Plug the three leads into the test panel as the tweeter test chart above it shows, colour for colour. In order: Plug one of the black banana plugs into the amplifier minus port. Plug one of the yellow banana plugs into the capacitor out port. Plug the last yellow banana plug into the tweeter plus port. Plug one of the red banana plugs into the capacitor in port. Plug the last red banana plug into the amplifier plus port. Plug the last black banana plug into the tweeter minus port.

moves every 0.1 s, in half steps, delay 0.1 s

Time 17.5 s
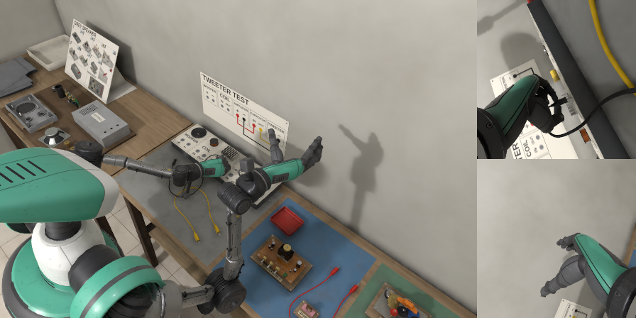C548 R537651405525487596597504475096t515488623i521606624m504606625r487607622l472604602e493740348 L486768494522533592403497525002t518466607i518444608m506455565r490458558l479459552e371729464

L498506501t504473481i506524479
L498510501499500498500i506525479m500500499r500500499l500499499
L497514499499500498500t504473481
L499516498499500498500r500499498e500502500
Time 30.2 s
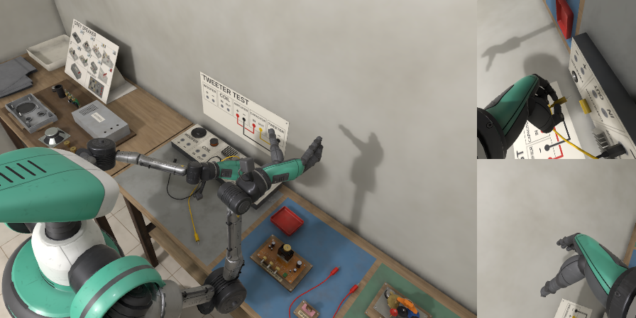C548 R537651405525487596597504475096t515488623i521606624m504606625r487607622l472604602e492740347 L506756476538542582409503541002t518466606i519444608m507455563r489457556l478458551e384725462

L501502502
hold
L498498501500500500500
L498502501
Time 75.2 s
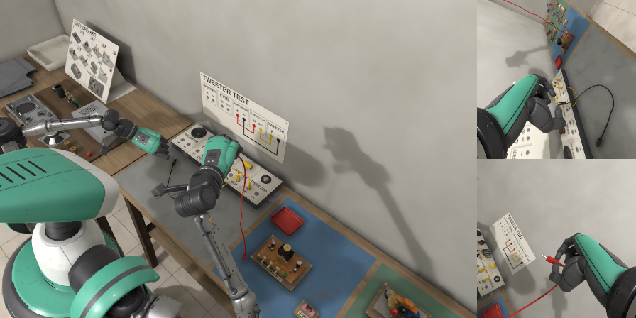C548 R496658397539572558501437578001t517534607i519556608m506545563r490543556l478542551e509696297 L434735471535587535420509559016t517475607i517431607m506457574r490460566l479461559e317698457

R461568579493494490500m500499502r500499501
R468570579493494490500l500499502
R473572578493494490500i500496497r500499502
R478576575493492490500t500504498i500495497l501500501
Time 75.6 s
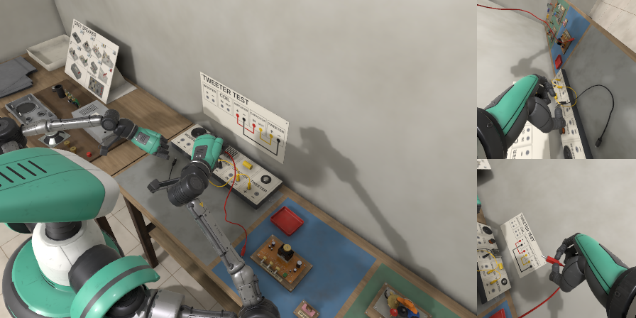C548 R487674414542572555492442581001t517534607i519556609m506544565r490542557l478541552e512700310 L434735471535587535420509559016t517475607i517431607m506457574r490460566l479461559e317698457

R484580573495492489500i500494497r500501500l501500500
R487582571495494489500t500505497i501494496m500501499r500501498l500501499e498532540
R491584569494494487500t501506497i502493496m500501498
R494586567496492486500t501507496l500501499
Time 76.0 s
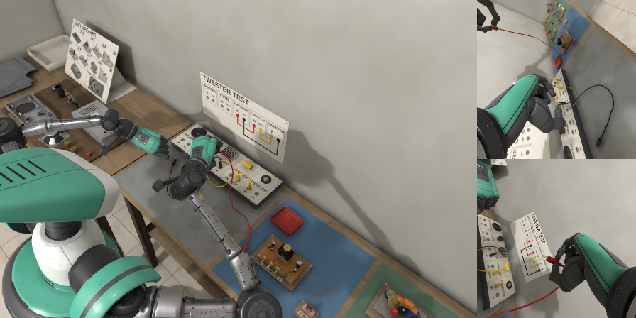C548 R484690430545571554484447583001t517534607i518556608m506545564r490543557l478541552e512706321 L434735471535587535420509559016t517475607i517431607m506457574r490460566l479461559e317697457

R500590565494492484500i502492495
R504590564494492480500
R506588563494490477500i500492495l500500499
R507586558496488472500
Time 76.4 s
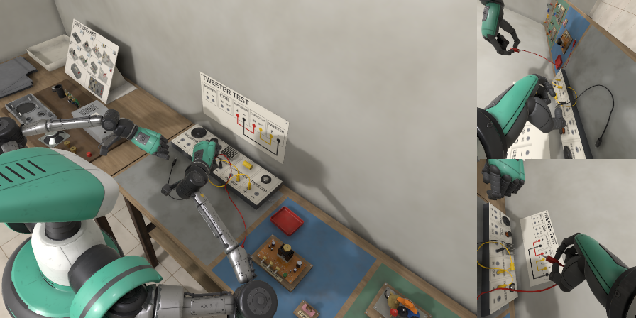C548 R485708443550568553473454584001t518534606i520556608m506545563r490543557l478542552e510714329 L434735471535587535420509559016t517475607i517431607m506457574r490460566l479461559e317697457

R508582552497486466500
R509578549497486463500e491522516
R508576548497486463500e491520518
R506578549497488463500e487524523
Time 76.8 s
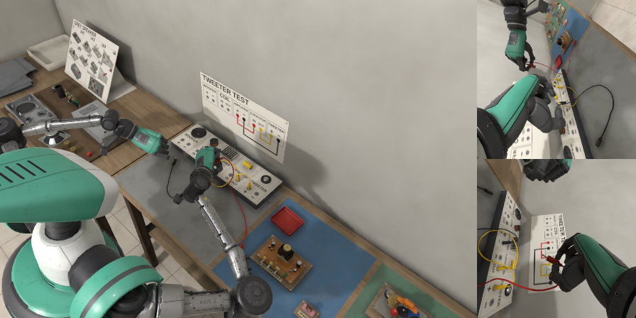C548 R487724454560557556456464582001t518534606i518556608m506545563r490543556l478542551e508720333 L434735471535587535420509559016t517475607i517431607m506457574r490460566l479461559e317697457

R503584548497488463500e483530528
R500592550496490465500e477532534
R501594552494492466500e475532541
R508590559491494468500
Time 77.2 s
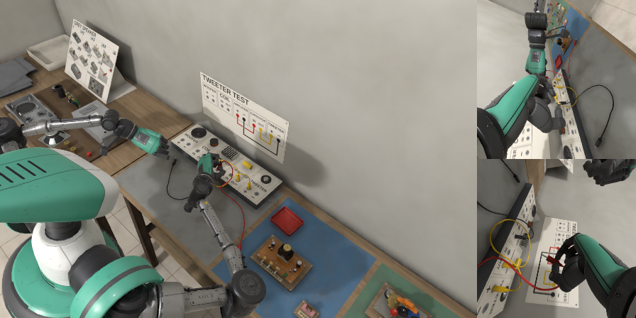C548 R488741465568542560443480580001t518534606i518556608m506545563r490543556l478542551e505725339 L434735471535587535420509559016t517475607i517431607m506457574r490460566l479461559e317697457

R519580564489496473500
R531554564489498481500
R538532557491498489500
R538512542494500494500
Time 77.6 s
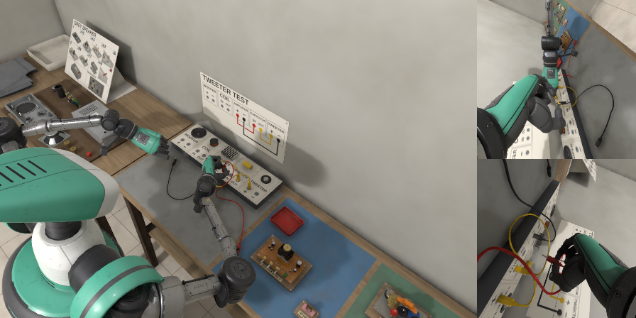C548 R493755478574534559439496579001t518534606i518556608m506545563r490543556l478542551e499729350 L434735471535587535420509559016t517475607i517431607m506457574r490460566l479461559e317697457

R530504530496500498500
R516498516
R506498506t499505498i501494497r499501499
R500498500500500500500t500503499i501496498r499500500l501500501
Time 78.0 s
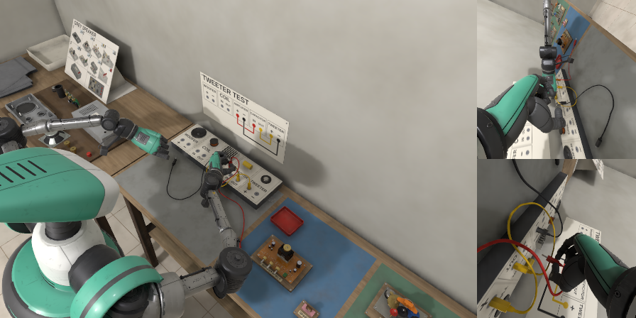C548 R498757483574534558439500579001t518534606i518556608m506545563r490543556l478542551e497727356 L434735471535587535420509559016t517475607i517431607m506457574r490460566l479461559e317697457

Rm500500501r500500501l501499501
Ri501496497m500499502r500499502l501499502
hold
R500502500
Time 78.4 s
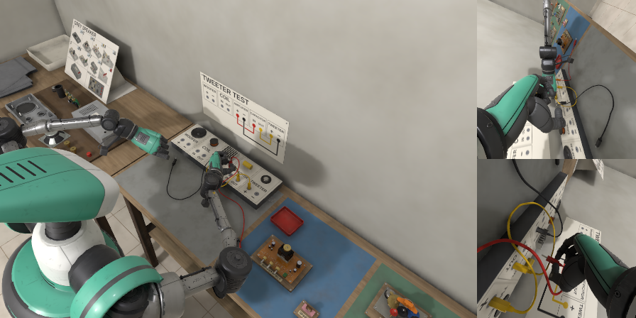C548 R498757483574534558439500579001t518534607i519556608m506544564r490542558l479541552e497727356 L434735471535587535420509559016t517475607i517431607m506457574r490460566l479461559e317697457

R501514502499500498500
R503526505
R504534507498500497500
R504532507
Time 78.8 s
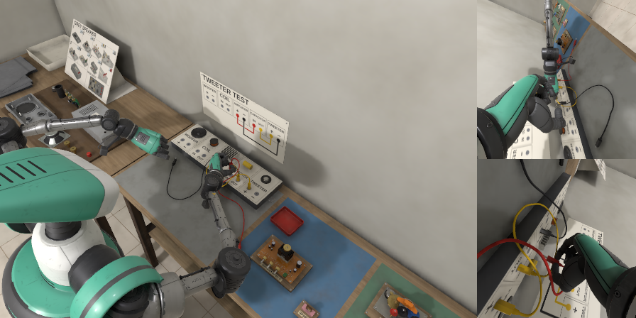C548 R498760484575534558439501579001t518534607i519556608m506544565r490542558l479541553e496728356 L434735471535587535420509559016t517475607i517431607m506457574r490460566l479461559e317697457

R502526503
R501520502
R500514500501500497500
R500510500
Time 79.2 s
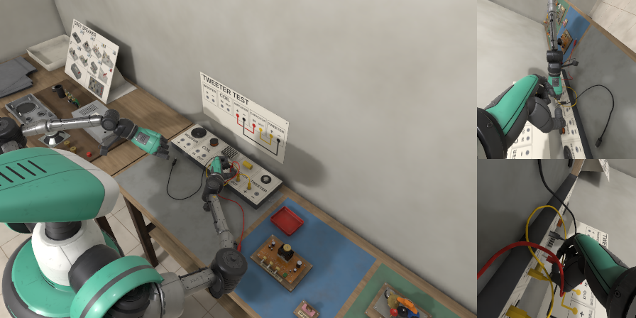C548 R499765485575533557439502579001t518534607i519556608m506544565r490542558l479541553e494731357 L434735471535587535420509559016t517475607i517431607m506457574r490460566l479461559e317697457

R500510500
R500508500
R496506498
R494504494
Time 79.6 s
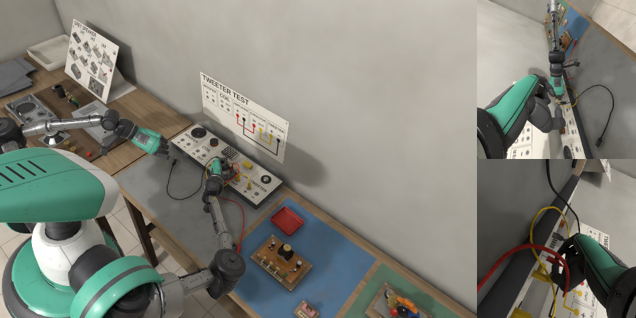C548 R499767485575532557439502579001t518534607i519556608m506544565r490542558l479541553e493732357 L434735471535587535420509559016t517475607i517431607m506457574r490460566l479461559e317697457

hold
hold
hold
hold
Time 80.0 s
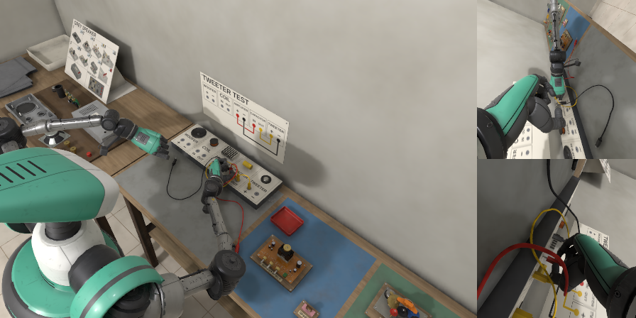C548 R498768484575532557439502579001t518534607i519556608m506544565r490542558l479541553e493733357 L434735471535587535420509559016t517475607i517431607m506457574r490460566l479461559e317697457

hold
R499502498501500502500t500507496i501493496m500500502r500500501l500500501
Rt501511494i502489494m500500501
R499506498501500502500t502515491i503485491m500501500r500500499l500500499
R499508498501500502500t503518490i504483489m500501498e500500500
